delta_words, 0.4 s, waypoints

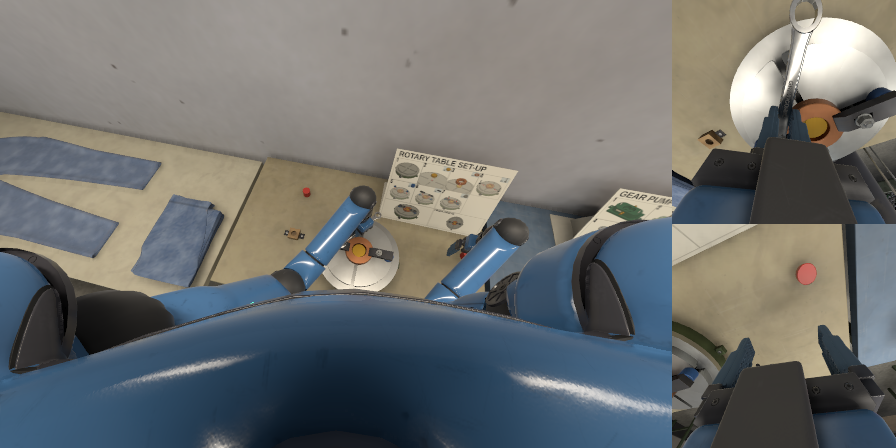R 448 754 226, 0 100 0, 92 0 -38, 93. L 76 771 334, 0 100 -1, 60 0 -80, 18. Base. Camera 890, 0 91 42, 100 0 0

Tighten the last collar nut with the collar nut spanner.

R right 0 L right 9 up 7 away 16 ccw 2 close 18 B500500500
